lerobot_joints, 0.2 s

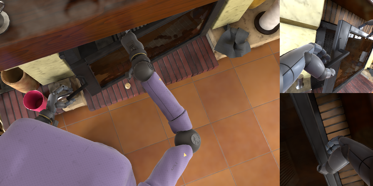R joints 80 22 -64 90 30 -39 3, 716 -12 587, 66 10 -74, 37 81 44, 48, tips 17 8 106, 26 72 107, 7 72 107. L joints -19 14 -19 136 -40 -29 96, 433 161 445, 65 -55 -53, -74 -61 -28, 30, tips 19 -14 106, 26 -60 106, 7 -60 106. Torso joints 149. Camera 299 -204 1615, 21 7 -98, 36 -93 1
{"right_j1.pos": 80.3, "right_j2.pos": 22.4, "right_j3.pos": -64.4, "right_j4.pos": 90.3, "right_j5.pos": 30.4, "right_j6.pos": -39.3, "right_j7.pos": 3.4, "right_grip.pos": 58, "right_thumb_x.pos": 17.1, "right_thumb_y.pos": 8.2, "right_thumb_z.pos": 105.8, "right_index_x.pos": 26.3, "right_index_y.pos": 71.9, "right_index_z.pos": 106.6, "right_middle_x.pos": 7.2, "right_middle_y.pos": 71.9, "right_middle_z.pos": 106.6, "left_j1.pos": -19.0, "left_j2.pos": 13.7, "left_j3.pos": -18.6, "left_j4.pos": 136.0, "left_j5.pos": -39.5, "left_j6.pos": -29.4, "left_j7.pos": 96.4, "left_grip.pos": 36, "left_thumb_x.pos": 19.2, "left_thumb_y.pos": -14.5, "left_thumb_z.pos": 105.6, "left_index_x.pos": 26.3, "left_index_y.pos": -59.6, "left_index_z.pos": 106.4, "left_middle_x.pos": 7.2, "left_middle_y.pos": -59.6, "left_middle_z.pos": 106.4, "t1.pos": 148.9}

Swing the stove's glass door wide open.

{"right_j1.pos": 79.0, "right_j2.pos": 22.0, "right_j3.pos": -64.5, "right_j4.pos": 89.5, "right_j5.pos": 29.3, "right_j6.pos": -38.1, "right_j7.pos": 3.4, "right_grip.pos": 36, "right_thumb_x.pos": 17.1, "right_thumb_y.pos": 18.2, "right_thumb_z.pos": 105.8, "right_index_x.pos": 26.3, "right_index_y.pos": 59.9, "right_index_z.pos": 106.6, "right_middle_x.pos": 7.2, "right_middle_y.pos": 59.9, "right_middle_z.pos": 106.6, "left_j1.pos": -20.6, "left_j2.pos": 14.5, "left_j3.pos": -17.8, "left_j4.pos": 137.2, "left_j5.pos": -39.1, "left_j6.pos": -29.1, "left_j7.pos": 96.6, "left_grip.pos": 55, "left_thumb_x.pos": 17.1, "left_thumb_y.pos": -10.5, "left_thumb_z.pos": 105.7, "left_index_x.pos": 26.3, "left_index_y.pos": -69.6, "left_index_z.pos": 106.4, "left_middle_x.pos": 7.2, "left_middle_y.pos": -68.6, "left_middle_z.pos": 106.4, "t1.pos": 148.9}
